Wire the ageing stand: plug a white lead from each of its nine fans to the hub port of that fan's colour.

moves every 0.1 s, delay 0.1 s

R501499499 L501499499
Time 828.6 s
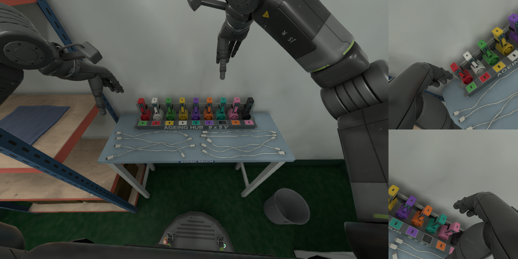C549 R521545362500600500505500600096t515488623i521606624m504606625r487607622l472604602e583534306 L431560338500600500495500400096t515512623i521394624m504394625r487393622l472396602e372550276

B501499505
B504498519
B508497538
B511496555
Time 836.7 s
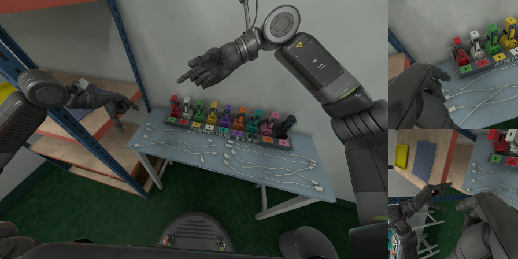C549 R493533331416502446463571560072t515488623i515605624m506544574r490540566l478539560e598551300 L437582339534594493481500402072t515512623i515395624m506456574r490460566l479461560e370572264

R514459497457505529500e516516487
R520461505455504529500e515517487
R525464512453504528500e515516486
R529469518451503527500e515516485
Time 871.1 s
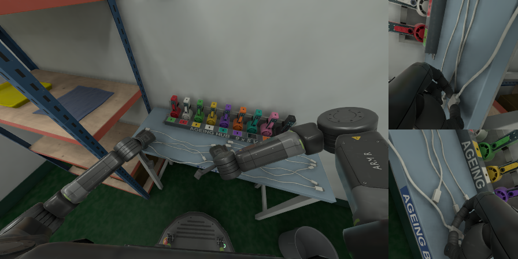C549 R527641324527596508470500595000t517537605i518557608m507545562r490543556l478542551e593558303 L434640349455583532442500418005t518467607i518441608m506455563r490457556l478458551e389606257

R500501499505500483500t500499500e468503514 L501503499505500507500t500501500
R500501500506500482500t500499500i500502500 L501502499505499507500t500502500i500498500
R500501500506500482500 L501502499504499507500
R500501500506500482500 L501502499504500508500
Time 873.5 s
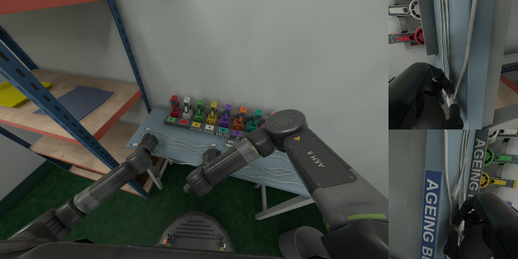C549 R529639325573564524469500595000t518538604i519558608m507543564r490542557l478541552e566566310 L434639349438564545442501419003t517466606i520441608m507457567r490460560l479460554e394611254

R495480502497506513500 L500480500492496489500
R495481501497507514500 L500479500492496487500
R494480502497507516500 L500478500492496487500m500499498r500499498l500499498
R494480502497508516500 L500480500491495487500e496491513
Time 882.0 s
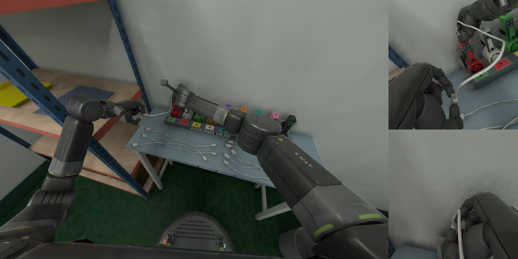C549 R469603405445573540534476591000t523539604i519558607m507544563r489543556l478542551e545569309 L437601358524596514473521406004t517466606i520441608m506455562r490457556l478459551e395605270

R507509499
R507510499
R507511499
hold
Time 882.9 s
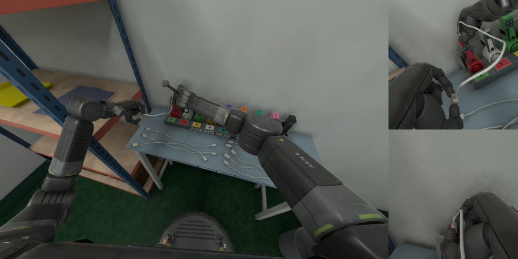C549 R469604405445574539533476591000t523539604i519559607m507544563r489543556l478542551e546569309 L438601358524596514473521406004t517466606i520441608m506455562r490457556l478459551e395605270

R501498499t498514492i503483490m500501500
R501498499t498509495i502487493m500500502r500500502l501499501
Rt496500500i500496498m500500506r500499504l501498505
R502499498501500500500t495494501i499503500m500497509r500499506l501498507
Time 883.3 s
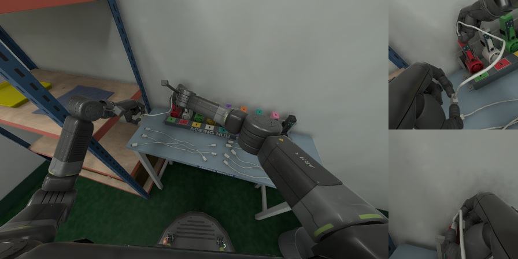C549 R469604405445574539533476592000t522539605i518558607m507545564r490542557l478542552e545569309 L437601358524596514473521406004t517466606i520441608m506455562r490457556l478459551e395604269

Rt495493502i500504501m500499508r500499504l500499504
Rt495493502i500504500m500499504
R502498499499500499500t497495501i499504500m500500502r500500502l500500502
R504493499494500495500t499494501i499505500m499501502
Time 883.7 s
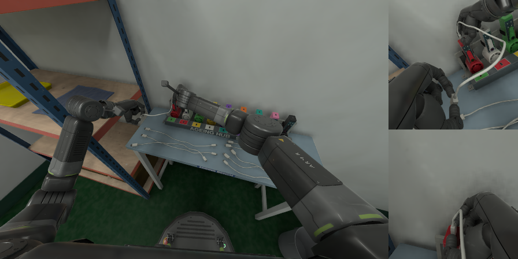C549 R469604405445574539532476591006t517532607i518563608m507543572r490541562l478540557e545569309 L437601358524596514473521406004t517466606i520441608m506455562r490457556l478459551e395604269

R505489499489500489500t500495500r500500502
R506486499486499486500t501497500i500502500r500500502l500499501
R505486497485499486500
R506487494486500487500r500499501l501499501
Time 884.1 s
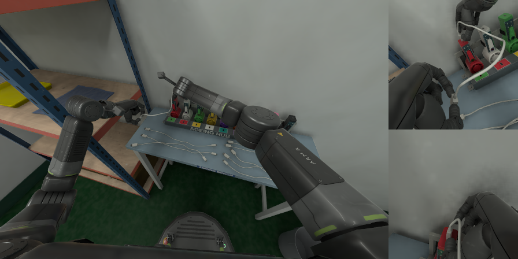C549 R471601405456586527529485595014t517527607i517567608m506544574r490541565l478539559e541562310 L437601358524596514473521406004t517466606i520441608m506455562r490457556l478459551e395604269

R504487489488500488500r500499501
R502487482490499490500
R499487475492499492500
R498487466495499494500e519490505
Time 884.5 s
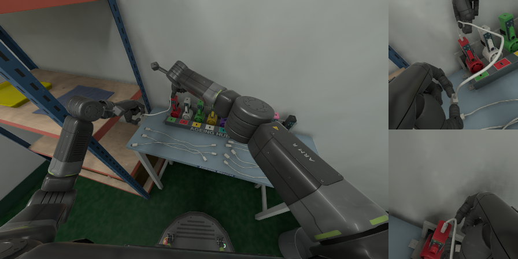C549 R473596399470595512527496596013t518527607i518567608m506544574r490540566l479539560e533554309 L437601358524596514473521406004t517466606i520441608m506455562r490457556l478459551e395604269

R497486458497499497500e530487507 L504500497
R499486451499498499500e538485507 L518505488498500497500
R501488447499497501500e538489505 L534511479497500493500
R509491449500496502500e540499503 L544514476496500491500
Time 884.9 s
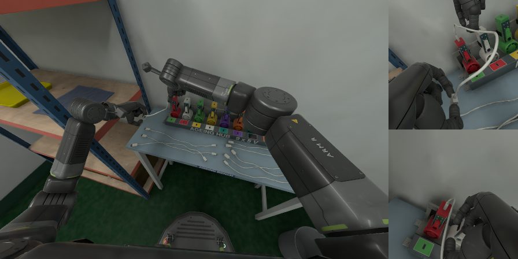C549 R472592382474596509525498597013t518527607i518567608m506544574r490540566l479539560e544550312 L442603355526596513474520405004t517466606i520441608m506455562r490457556l478459551e396606269

R516492453500496502500e540505501 L546513479497500491500
R527495458500495502500e547507498 L548512485497500492500
R535497463500495503500e551506495 L550511489497500493500
R544501467500495503500e555506491 L552509493497499494500
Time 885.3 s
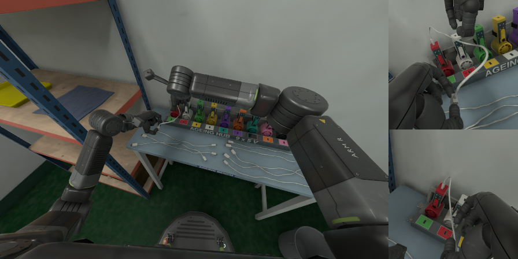C549 R479589364471596507519498598013t518527607i518567608m506544574r490540566l479539560e561550312 L460608348538592509477519405004t517466606i520441608m506455562r490457556l478459551e404613265

R549504470501496503500e557507486 L552508495497499494500
R552505471503498502500e559508481 L548508499498500494500
R553504471506500502500e557507476 L540508503498500494500
R553505471508503501500 L528509510498500494500
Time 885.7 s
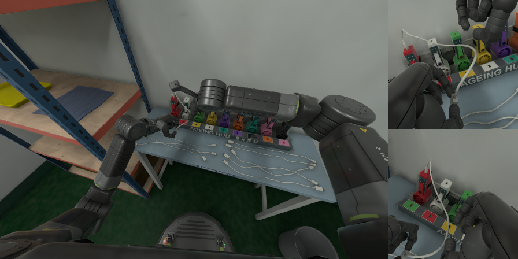C549 R498590352468594510516495599013t518527607i518567608m506544574r490540566l479539560e584552307 L480612347545589505478517404004t517466606i520441608m506455562r490457556l478459551e416619267

R552505472510505500500 L517509516498500494500
R551506472512507500500 L504511524498500494500
R549505473513508500500e540508467 L495512531498499494500
R532503482 L488512536498499494500
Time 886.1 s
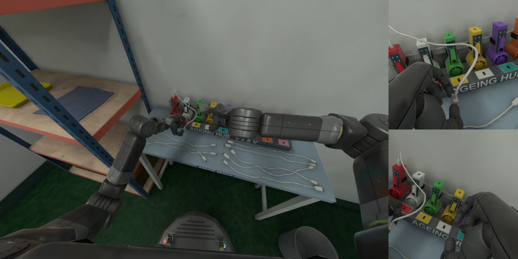C549 R519593342469591526523480595013t518527607i518567608m506544574r490540566l479539560e604557296 L486616355552585502480515403004t517466606i520441608m506455562r490457556l478459551e423620270

R512501493503502500500 L486512538498500494500
L487510539498500494500
L491510538498499494500
L500508533499499495500
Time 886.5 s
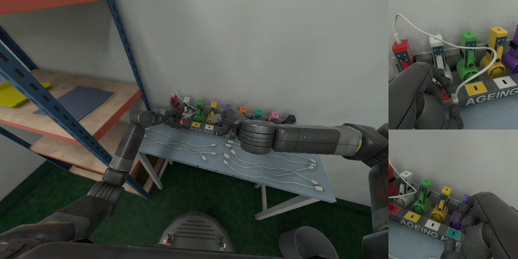C549 R524593339469590532526476593013t518527607i518567608m506544574r490540566l479539560e611558289 L481621370559580500481513403004t517466606i520441608m506455562r490457556l478459551e423616277

L505507528499499497500
L506507521499499498500
L505508515
L502506508500500499500
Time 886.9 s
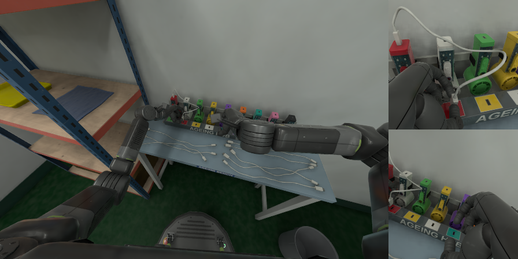C549 R524593339470590532526476593013t518527607i518567608m506544574r490540566l479539560e611557289 L483625381563578498483512402004t517466606i520441608m506455562r490457556l478459551e428612285

hold
hold
hold
hold
R500499499
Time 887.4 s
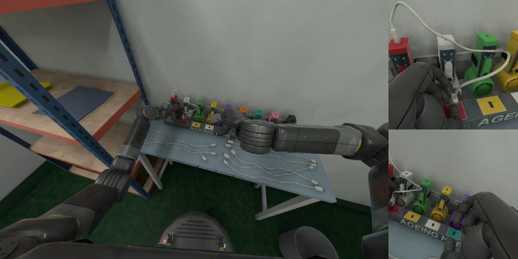C549 R524593339469590532526476593013t518527607i518567608m506544574r490540566l479539560e611557289 L483626383564577499483512402004t517466606i520441608m506455562r490457556l478459551e429611286

hold
L499499499
L498499499
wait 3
L500503500499501500500
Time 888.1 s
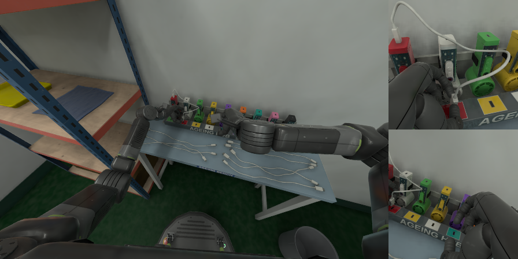C549 R524593339469590532526476593013t518527607i518567608m506544574r490540566l479539560e611557289 L483626383564577499483512402004t517466606i520441608m506455562r490457556l478459551e429611286

L500506500498502500500
L500506500498501500500
L500504499
hold
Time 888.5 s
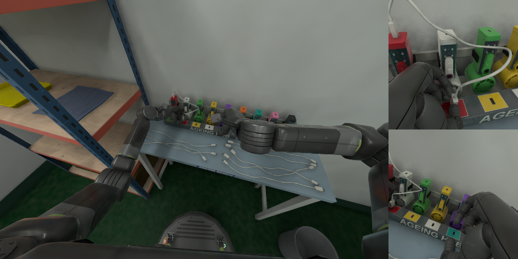C549 R524593339470590532526476593013t518527607i518567608m506544574r490540566l479539560e611557289 L483628383564577496481510402004t517466606i520441608m506455562r490457556l478459551e429611287

L500501497
L499501497
L498501497
L498502498
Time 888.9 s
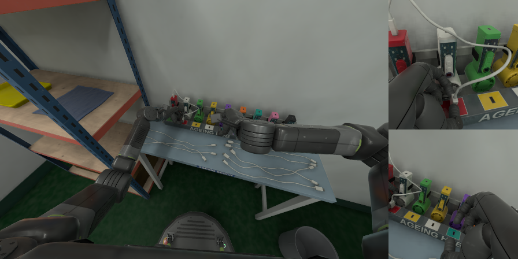C549 R524593339469590532526476593013t518527607i518567608m506544574r490540566l479539560e611557289 L483629382564577496481510402004t517466606i520440608m506455562r490457556l478459551e429611287

L498503500
L498504500
L498506500
hold
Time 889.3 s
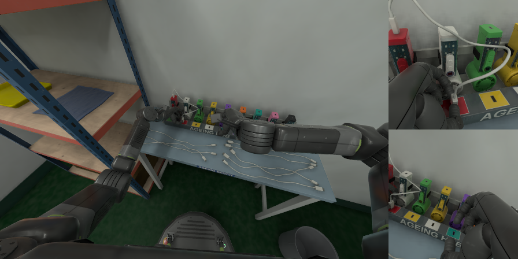C549 R524593339469590532526476593013t518527607i518567608m506544574r490540566l479539560e611557290 L482629383564577496481511402004t517466606i520440608m506455562r490457556l478459551e429611287

hold
hold
hold
hold
L500501499t502484492i501516491
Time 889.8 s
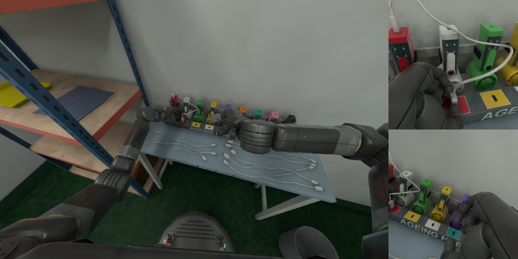C549 R524593339469590532526476593013t518527607i518567608m506544574r490540566l479539560e611558290 L482630383564577496482511402004t517466606i520440608m506455562r490457556l478459551e429611287

L500498499500500501500t501493497i500507497
L501493499500502506500t500501500i499500500
L502488499499504511500i499499500
L502484499499505514500t500503501i500498500
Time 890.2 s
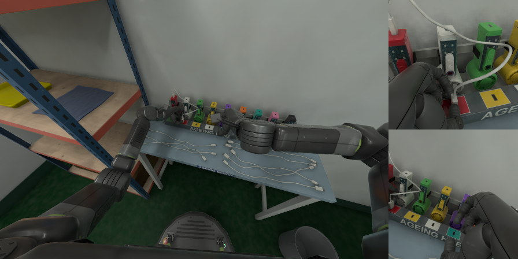C549 R524593339470590532526476593013t518527607i518567608m506544574r490540566l479539560e611557289 L482629382559580495479509403005t517467607i519440608m506455562r490457556l478459551e429611287

L502483499499505514500t500503501i500497500
L501489499499503509500i500497499
Lt500501499
hold
